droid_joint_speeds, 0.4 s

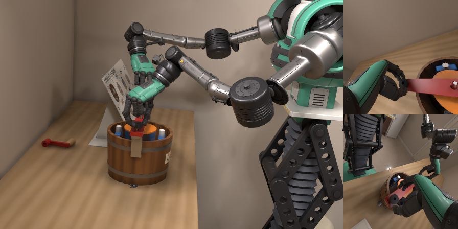R joints 61 24 -50 61 91 -99 -89, 503 -120 244, 0 0 -100, -49 87 0, 52, tips 14 14 125, 24 80 125, 7 81 125, -10 40 66, -21 39 60. L joints 49 33 -62 104 20 -96 84, 507 124 219, 3 -1 -100, -87 -49 -2, 23, tips 14 -24 125, 24 -62 126, 7 -62 125, -10 -43 56, -22 -42 51. Torso joints 444. Base. Camera 396 1422 645, 1 -96 -29, -100 -3 8

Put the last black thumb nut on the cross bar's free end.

[0.01, -0.01, 0.00, -0.02, 0.00, 0.00, -0.01, 0.46, 0.000, 0.000, 0.000, 0.000, 0.000, 0.000, 0.000, 0.000, 0.000, 0.000, 0.000, 0.000, 0.000, 0.000, 0.000, -0.01, -0.01, -0.01, -0.03, -0.02, 0.03, 0.00, 0.91, 0.000, 0.000, 0.000, 0.000, 0.000, 0.000, 0.000, 0.000, 0.000, 0.000, 0.000, 0.000, 0.000, 0.000, 0.000, 0.000, 0.000, 0.000, 0.000]
